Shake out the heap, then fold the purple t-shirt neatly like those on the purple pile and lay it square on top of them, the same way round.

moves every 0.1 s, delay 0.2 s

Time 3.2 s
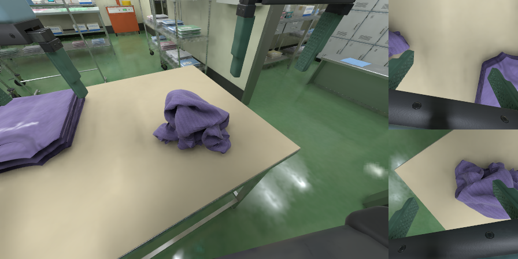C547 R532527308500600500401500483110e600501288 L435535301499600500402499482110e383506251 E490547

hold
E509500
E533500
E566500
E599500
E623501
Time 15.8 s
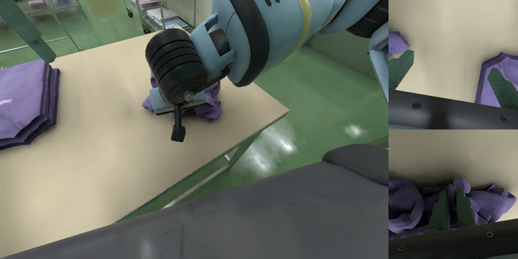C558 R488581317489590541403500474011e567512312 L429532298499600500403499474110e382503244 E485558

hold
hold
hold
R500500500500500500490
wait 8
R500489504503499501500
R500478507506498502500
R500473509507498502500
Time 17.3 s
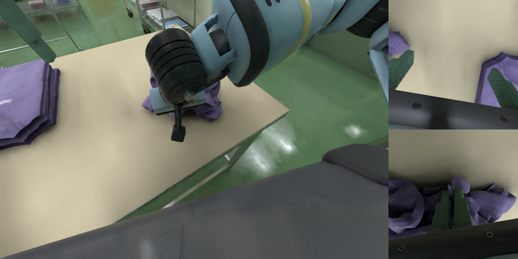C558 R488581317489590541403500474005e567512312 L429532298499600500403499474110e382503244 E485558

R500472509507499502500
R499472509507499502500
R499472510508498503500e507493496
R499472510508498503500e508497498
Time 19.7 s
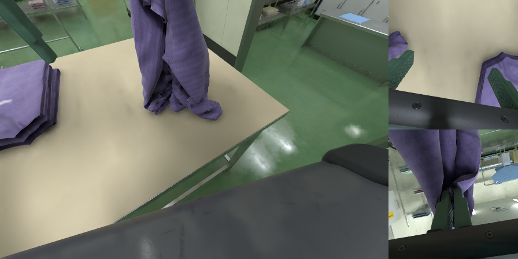C558 R483500345450535579415499447005e584504306 L429532298499600500403499474110e382503244 E485558

R499492502e499504502
hold
hold
hold
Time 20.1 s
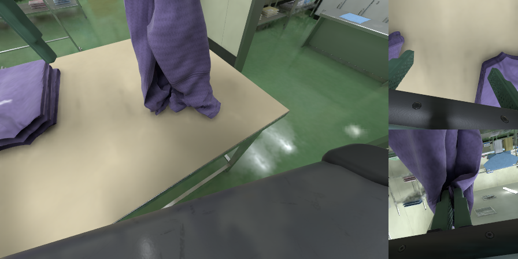C558 R483490348445526579418500443005e584504306 L429532298499600500403499474110e382503244 E485558

R500497499 L500497500
R500492499e499496500 L500492500e499502505
R500487499e499492500 L500487499e499501507
R500483499e499488499 L500484499e500496505
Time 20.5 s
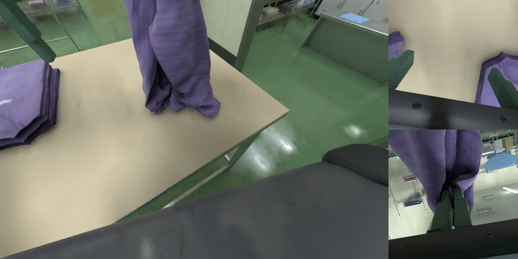C558 R483489348445526579418500443005e584504306 L429531298499600500403499474110e382503244 E485558

R500480499e498486499 L500481500e502492505
R500475499e498482498 L500476500501500500500e503488505
R500473499501500500500e498480497 L500473500e504486504
R500478500e499483498 L500478500e503485502
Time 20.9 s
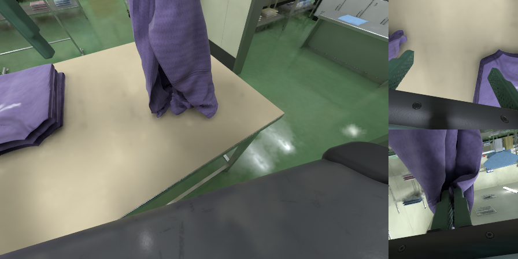C558 R482489349445526579418500443005e583506308 L429531300500600500403500474110e382508248 E485558

R500481500e500483498 L500482500e502483500
R500480500e500482498 L500481500e502481499
R500479499e500481498 L500479500e503480499
R500478499e500480497 L501478500e503479499
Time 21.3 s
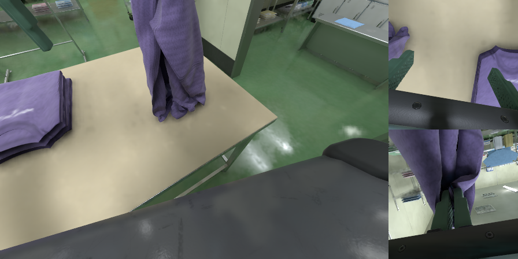C558 R482487351445525580418500443005e581507309 L428529302500600500403500474110e382510251 E485558

R500479500e501480497 L501479500e502479498
R500479500e501480497 L500479500e502478498
R500477499501499501500e500479497 L500477500e502477497
R500475499e500478496 L500477499e503477497
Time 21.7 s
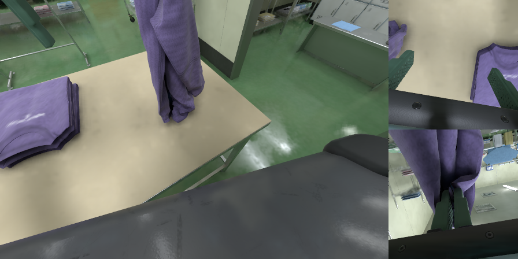C558 R481487354445526580418500443005e581507310 L428529304500600500403500474110e383511253 E485558

R501478499e500479496 L500479499501500501500e502479498
R500478499e499479496 L500478500e502479498
R500476499e499477495 L500476500e503477497
R500478499e500478495 L500479499e503479497
